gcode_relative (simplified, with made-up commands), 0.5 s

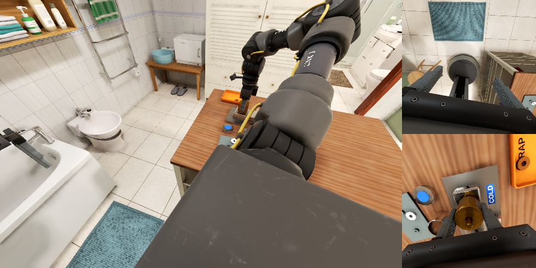R 236 -737 86, 0 0 -100, 14 -99 0, 50. L 457 10 285, 0 0 -100, 0 -100 0, 110. Base. Head -59 46. Camera 92 -69 544, 36 -60 -72, -86 -52 0

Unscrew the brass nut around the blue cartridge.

T1 G91 G1 X-0.6 Y-0.4 Z0.4 A0.0 B0.0 C59.7 S40.4
